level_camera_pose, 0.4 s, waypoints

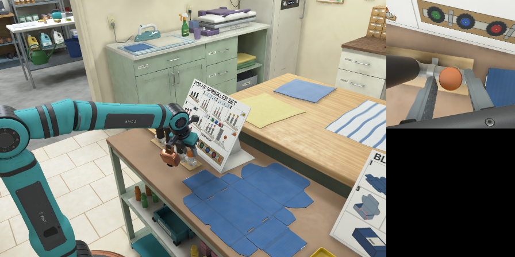R -46 722 1074, 20 93 31, 86 -1 -52, 40. Base. Camera 793, -2 49 87, 100 4 0
R489680518520593531586499448040 B500500500

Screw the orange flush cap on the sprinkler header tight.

R489681519496593536599500511040
